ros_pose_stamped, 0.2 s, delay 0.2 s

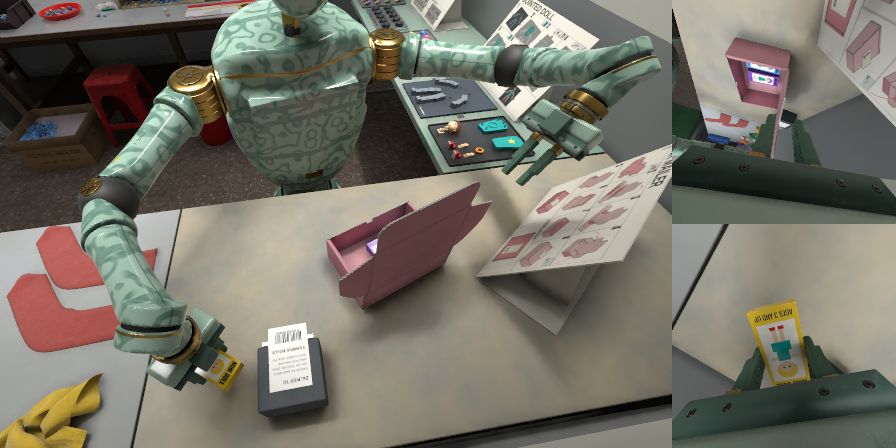R 625 -356 76, 1 1 -100, -68 73 0, 51. L 569 287 271, 9 -64 -77, 99 13 1, 24. Base. Camera 848 -168 681, -58 19 -79, 36 93 -3
right_pose: {position: {x: 0.6247, y: -0.3565, z: 0.0762}, orientation: {x: -0.365, y: 0.931, z: 0.002, w: 0.005}}
right_gripper: {position: 0.0507}
left_pose: {position: {x: 0.5687, y: 0.2868, z: 0.2713}, orientation: {x: 0.621, y: 0.705, z: -0.224, w: 0.259}}
left_gripper: {position: 0.0239}
base: {forward: 0.0000, left: 0.0000, turn_left: 0.000}

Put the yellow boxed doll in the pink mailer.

right_pose: {position: {x: 0.5865, y: -0.2881, z: 0.1410}, orientation: {x: -0.171, y: 0.985, z: 0.001, w: 0.001}}
right_gripper: {position: 0.0478}
left_pose: {position: {x: 0.5688, y: 0.2868, z: 0.2711}, orientation: {x: 0.621, y: 0.705, z: -0.224, w: 0.259}}
base: {forward: 0.0001, left: -0.0001, turn_left: 0.000}
